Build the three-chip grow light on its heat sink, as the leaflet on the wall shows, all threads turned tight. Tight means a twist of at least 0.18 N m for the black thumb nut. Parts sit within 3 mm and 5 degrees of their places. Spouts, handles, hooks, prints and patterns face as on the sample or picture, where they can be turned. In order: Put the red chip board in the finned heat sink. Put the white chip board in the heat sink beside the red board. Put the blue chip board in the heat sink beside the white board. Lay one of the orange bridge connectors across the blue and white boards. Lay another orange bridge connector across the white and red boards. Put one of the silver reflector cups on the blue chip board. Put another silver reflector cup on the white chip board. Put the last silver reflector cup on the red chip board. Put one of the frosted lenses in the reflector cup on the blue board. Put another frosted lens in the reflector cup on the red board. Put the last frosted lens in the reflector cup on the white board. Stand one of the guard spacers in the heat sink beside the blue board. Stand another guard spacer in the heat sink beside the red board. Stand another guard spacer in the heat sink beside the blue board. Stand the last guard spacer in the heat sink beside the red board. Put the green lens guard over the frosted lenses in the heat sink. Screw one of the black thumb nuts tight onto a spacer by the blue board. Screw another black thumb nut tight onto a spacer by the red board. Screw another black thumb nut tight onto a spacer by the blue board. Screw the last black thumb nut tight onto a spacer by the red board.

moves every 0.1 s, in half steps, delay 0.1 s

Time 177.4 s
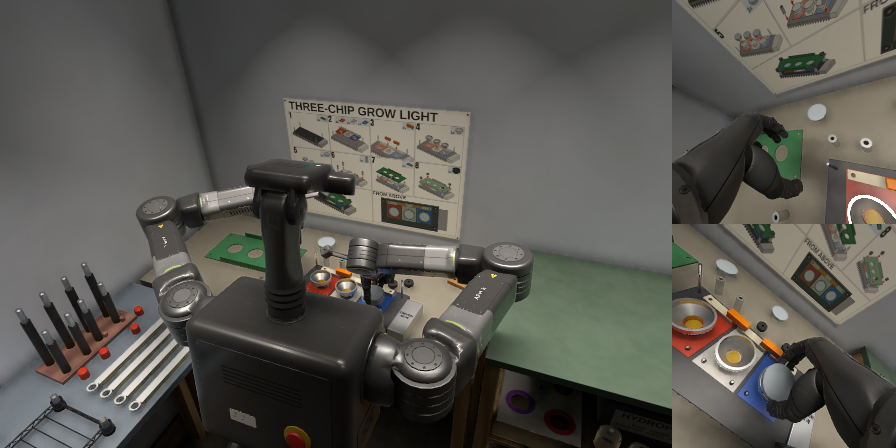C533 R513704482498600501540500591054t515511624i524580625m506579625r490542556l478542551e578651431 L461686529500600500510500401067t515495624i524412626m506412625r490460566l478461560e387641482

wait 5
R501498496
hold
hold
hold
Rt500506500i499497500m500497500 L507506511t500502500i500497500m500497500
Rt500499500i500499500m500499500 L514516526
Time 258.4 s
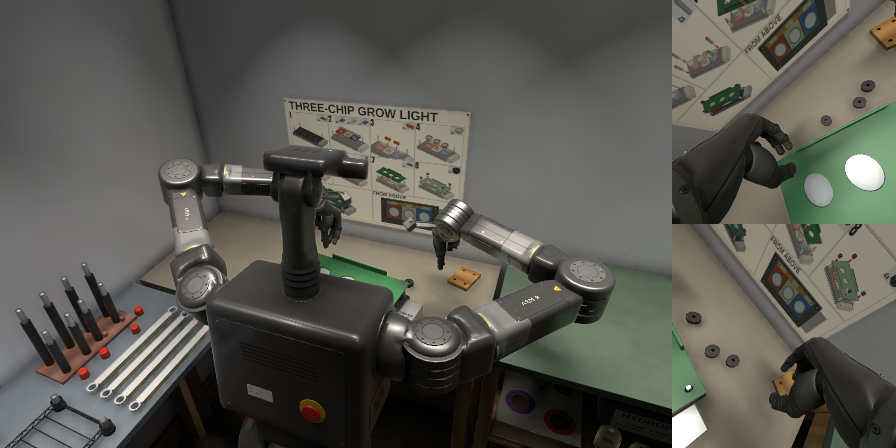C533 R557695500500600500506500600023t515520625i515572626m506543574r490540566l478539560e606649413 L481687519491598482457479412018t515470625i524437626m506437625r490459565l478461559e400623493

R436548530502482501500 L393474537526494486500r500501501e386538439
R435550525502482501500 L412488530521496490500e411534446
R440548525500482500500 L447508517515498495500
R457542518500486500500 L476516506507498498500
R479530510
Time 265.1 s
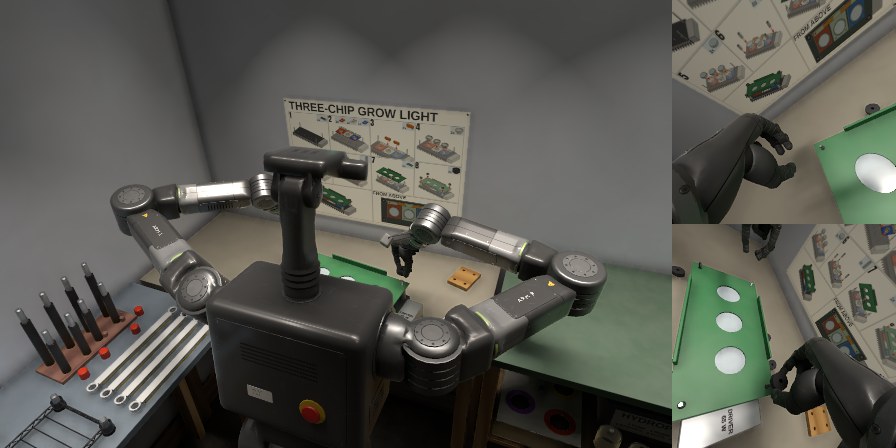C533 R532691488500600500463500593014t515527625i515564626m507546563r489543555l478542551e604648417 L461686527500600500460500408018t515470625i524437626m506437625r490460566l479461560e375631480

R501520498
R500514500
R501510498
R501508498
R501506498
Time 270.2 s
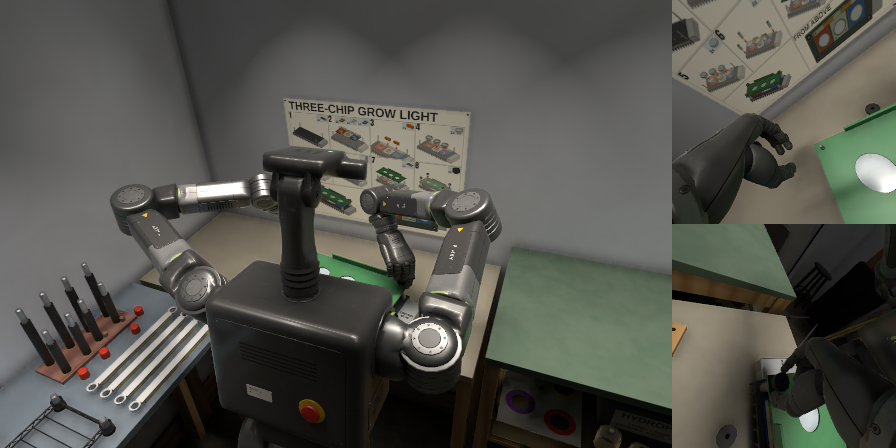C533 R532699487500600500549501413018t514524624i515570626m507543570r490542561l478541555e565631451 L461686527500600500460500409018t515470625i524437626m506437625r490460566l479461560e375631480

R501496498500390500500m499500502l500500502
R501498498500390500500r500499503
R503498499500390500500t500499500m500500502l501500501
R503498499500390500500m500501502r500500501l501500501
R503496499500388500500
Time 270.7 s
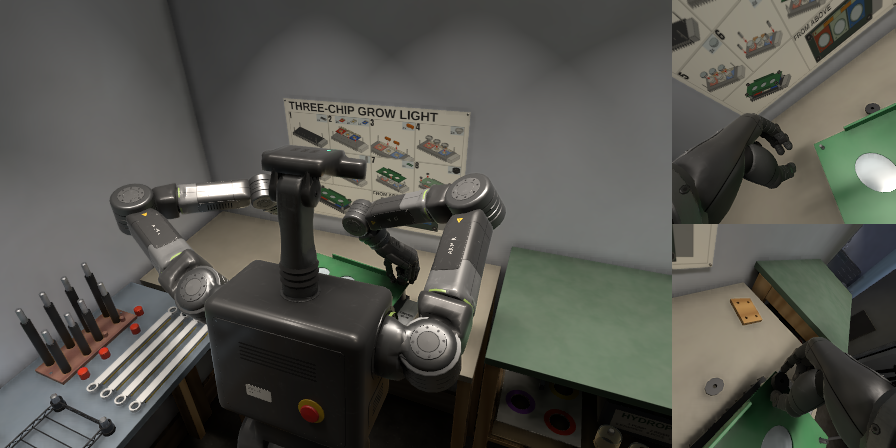C533 R532699487500600500599500490018t514524624i515571626m506543573r490540565l478540558e565621448 L461686527500600500460500408018t515470625i524437626m506437625r490460566l479461560e375631480

R501498498500390500500t501500500l500499501
R501498498502392501500
R501498498502392501500
R501496498502390501500
R501498498500390500500
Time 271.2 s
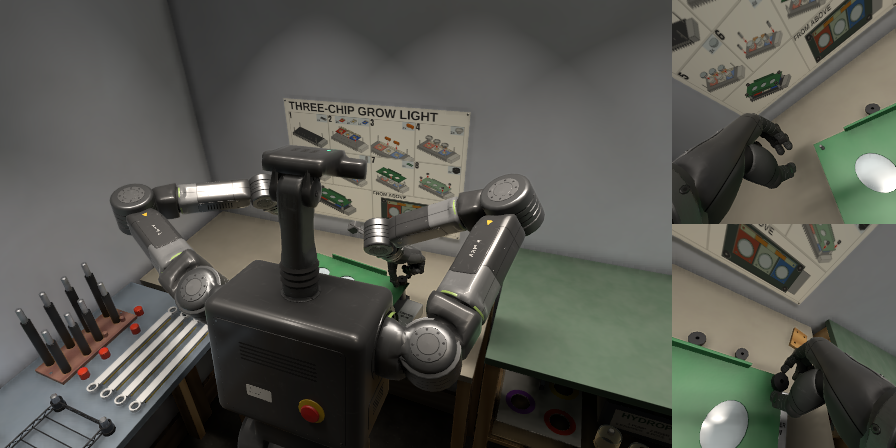C533 R532699487500600500566500575019t515523624i515571626m506544574r490540566l478539560e581617436 L461686527500600500460500409018t515470625i524437626m506437625r490460566l479461560e375631480

R501498498500390500500e569512427
R500498500500394500500t500502500i500496499
R501498498501408503500t500504500i500493499e531492450
R503498499501424503500t500504500i500494500
R503496499499434502500t500504500i500501500
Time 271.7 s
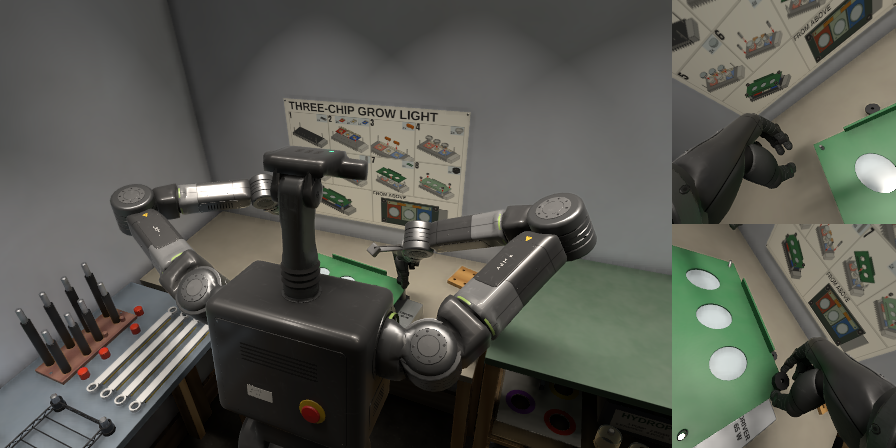C533 R532699487501600500480501598016t515525624i515568625m506544574r490540566l478539560e596618420 L461686527500600500460500408018t515470625i524437626m506437625r490460566l479461560e375631480

R500498500500450500500t499504500
R500496500502474501500t500501500i501496499
Rt500505499i501491499m500500498r500500498l501500498
Rt500506498i501490498m500500497r500500497
Rm500500497l501501497
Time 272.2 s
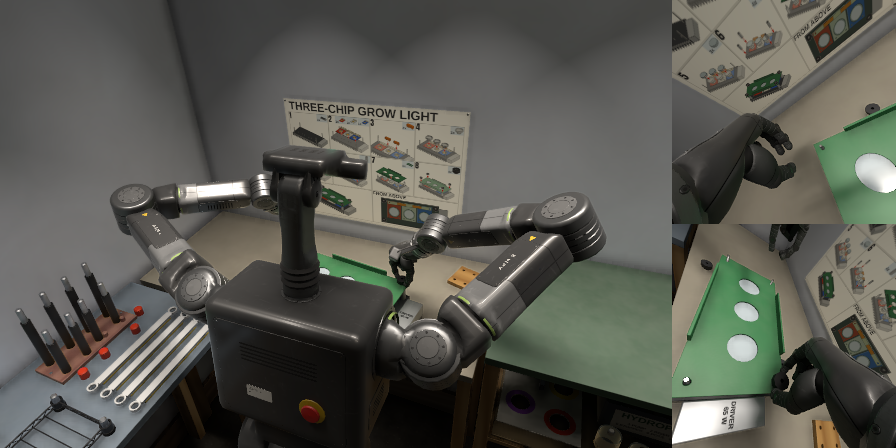C533 R532699487500600500448500586014t516527625i515566625m506544574r490540566l478539559e596617417 L461686527500600500460500408018t515470625i524437626m506437625r490460566l479461560e375631480

R503498499500506500500t500507498m500500497r500500497
R501500496500528500500m500500497r500500497l501500498e505518504
R501500496500552500500m500500497l500500498e512538509
R503498499500566500500m500500497r500500497l500500498e513554517
R504498499500582500500
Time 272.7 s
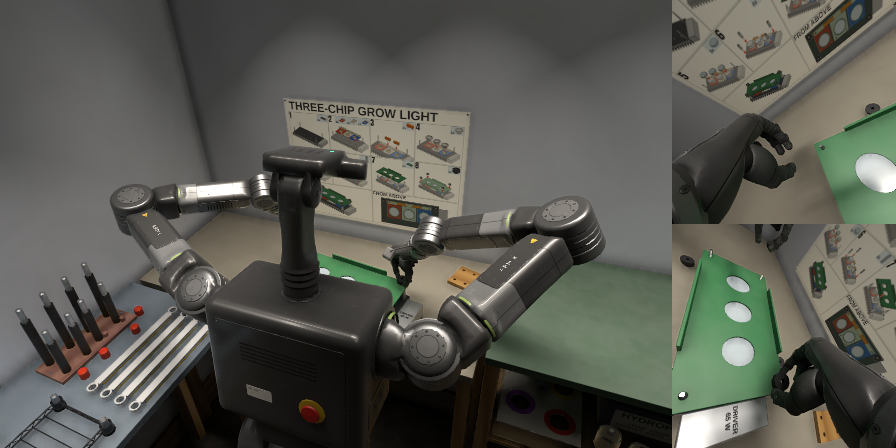C533 R532699487500600500464500593013t515527624i515565625m506544569r490540561l479540555e598620418 L461686527500600500460500408018t515470625i524437626m506437625r490460566l479461560e375631480

R503498499500598500500m500500497r500501498l500501498
R503498499501608498500
R503498499501610498500
R503498497500610500500t499507499m500501499r500501499l500501499
R503498497500612500500e419490570
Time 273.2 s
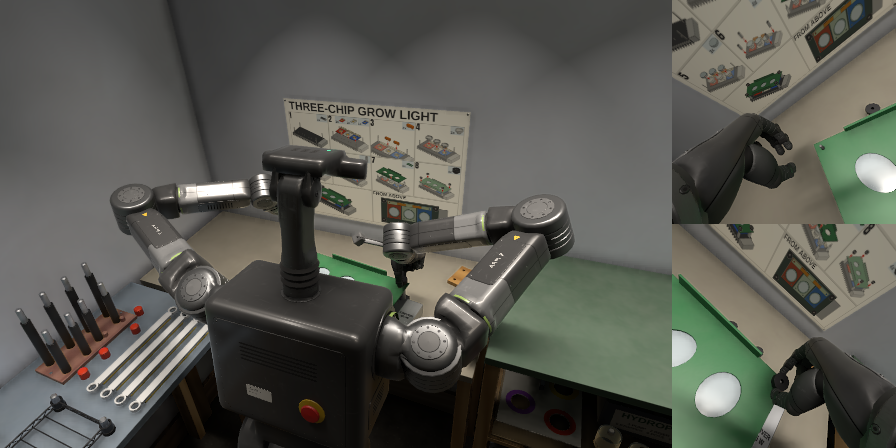C533 R532699487500600500543500590013t516526624i516565625m506544565r490541559l478541553e589624431 L461686527500600500460500408018t515470625i524437626m506437625r490460566l479461560e375631480

R503498497500612500500
R503498497499612497500
R503498497498610499500e439518546
R504498495498610499500e440504536
R502498494500610500500t502508498i500494499r500501499e447500528
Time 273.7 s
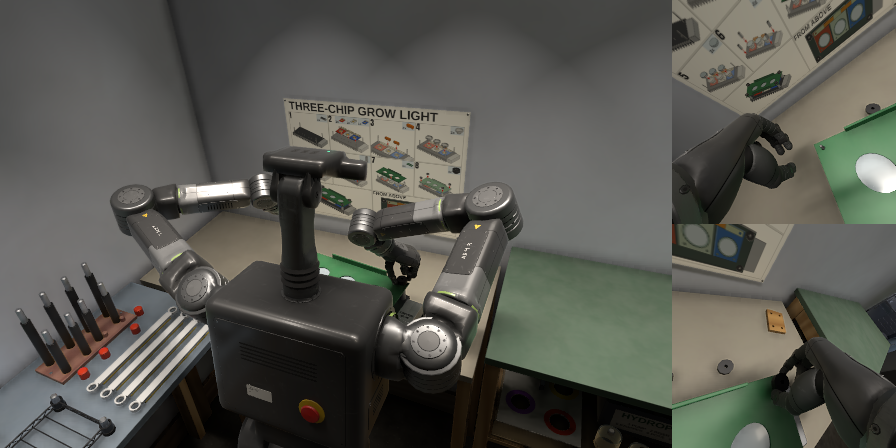C533 R533699487500600500599500517014t514526624i516564625m506545564r490542558l478541552e572625446 L461686527500600500460500408018t515470625i524437626m506437625r490460566l479461560e375631480

R501498496501610498500e456502522
R501498496500608500500e466504517 L501498498
R501498496500608500500
R501498496500610500500
R501498496500610500500e513522500
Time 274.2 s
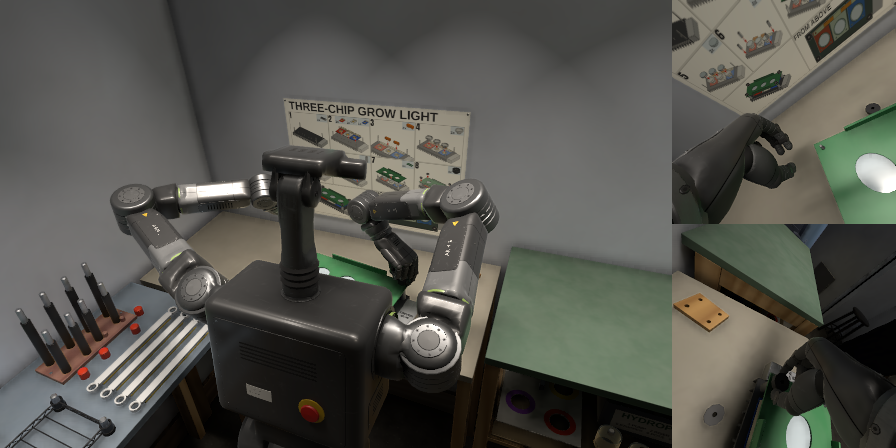C533 R533699487500600500571500430014t515526624i515565625m506545564r490542557l478541552e562626451 L460686527500600500460500409018t515470625i524437626m506437625r490460566l479461560e375631480

R501498496502610501500
R501498498502610501500
R501498498500610500500
R501498498500610500500
R501498498502610501500
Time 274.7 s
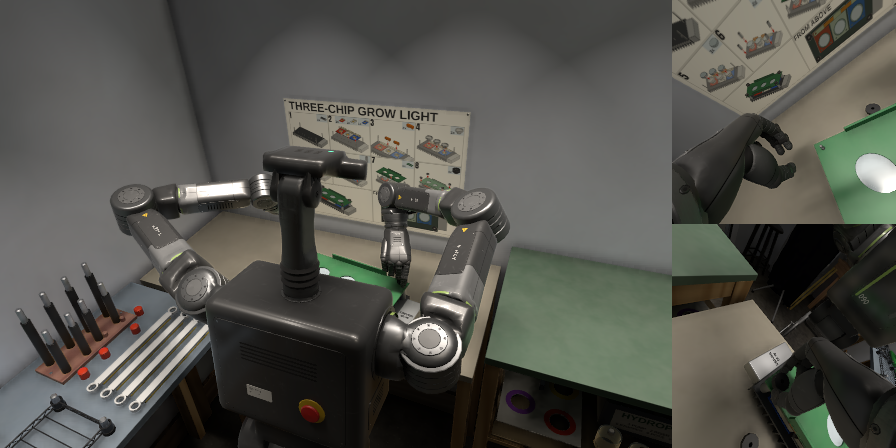C533 R532699487500600500484500401014t515527624i515565625m506545564r490542557l478541552e569631449 L461686527500600500460500408018t515470625i524437626m506437625r490460566l479461560e375631480

R501498498502608501500t502506499
R501498498501578503500t500502500i500497500
Rt500499500i500501500
R501498498502476501500t500499500
R501498498503426499500t500498500i500501500
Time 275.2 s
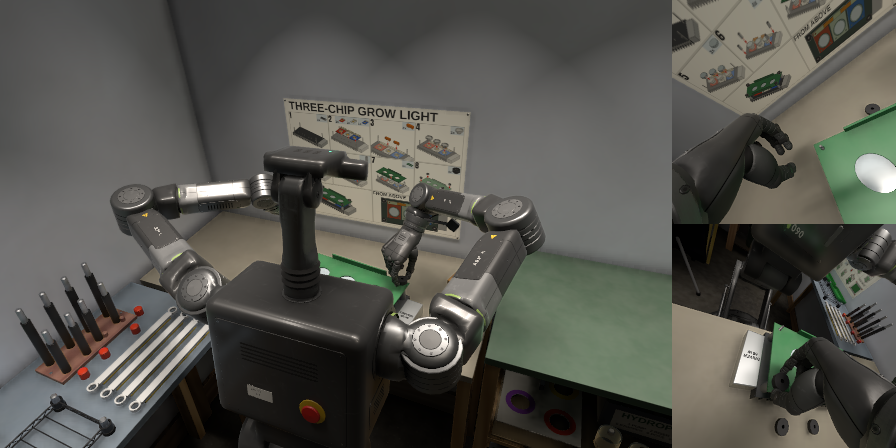C533 R532699487500600499423499437015t515526624i515566626m506545564r490542557l478541552e582630440 L461686527500600500460500409018t515470625i524437626m506437625r490460566l479461560e375631480

R501500498502398501500t500497500i500502500
R501500498500390500500t500497500
R503498497500390500500
R501496496501388498500t500500499i500502500m500499503r500499502l500499502e444486524
R501498496501388498500t500501500m500499506r500497504l500499504
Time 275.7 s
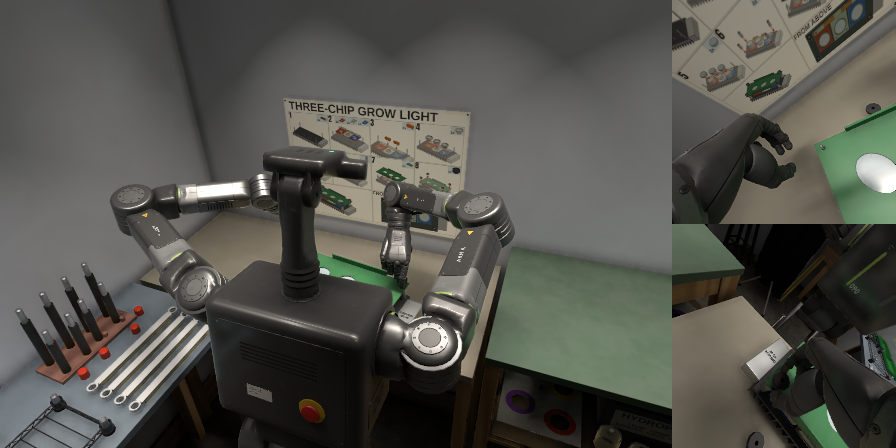C533 R532699487499600500490500400019t515523624i515569626m506545564r490542557l478541552e570632449 L460686527500600500460500408018t515470625i524437626m506437625r490460566l479461560e375631480

R501498498501388498500m500499504r500498506
R503500499500390500500t500500501m500500502r500499505l501499505
R503498499500390500500m500500502l501499503
R503498499500390500500r500500502l501499503e505466487
R501496498500390500500m500500502r500500502
